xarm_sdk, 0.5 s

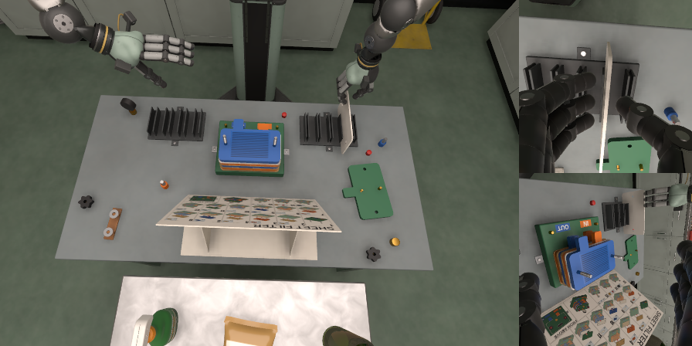R 489 -193 331, -11 76 -64, 0 64 77, 126, tips 0 -76 145, 23 74 147, 0 74 147, -23 74 147. L 396 324 145, 0 0 -100, -1 100 0, 20, tips 0 20 145, 23 -18 146, 0 -18 146, -23 -18 146. Base. Camera 987 32 906, -37 1 -93, -4 100 3
right.set_servo_cartesian([488.9, -192.8, 330.6, 129.8, -4.3, -175.1])
right.set_gripper_position(850)
right.move_thumb(0.0, -76.3, 145.4)
right.move_index(23.0, 73.9, 146.6)
right.move_middle(0.0, 74.2, 146.7)
right.move_ring(-23.0, 74.0, 146.8)
left.set_servo_cartesian([395.8, 323.8, 145.0, 180.0, 0.1, -179.7])
left.set_gripper_position(133)
left.move_thumb(0.0, 19.6, 144.5)
left.move_index(23.0, -17.8, 146.3)
left.move_middle(0.0, -17.8, 146.4)
left.move_ring(-23.0, -17.6, 146.3)
base.move(0.0, 0.0, 0.0)

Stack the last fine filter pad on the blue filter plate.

right.set_servo_cartesian([488.8, -192.9, 330.8, 129.8, -4.3, -175.1])
right.move_thumb(0.0, -76.1, 145.5)
right.move_index(23.0, 73.5, 146.8)
right.move_middle(0.0, 73.5, 146.8)
right.move_ring(-23.0, 73.5, 147.0)
left.set_servo_cartesian([395.2, 324.4, 119.0, 180.0, 0.1, -179.7])
left.set_gripper_position(136)
left.move_thumb(0.0, 20.1, 144.6)
left.move_index(23.0, -18.0, 146.2)
left.move_middle(0.0, -17.9, 146.4)
left.move_ring(-23.0, -17.7, 146.3)
base.move(0.0, -0.1, 0.0)
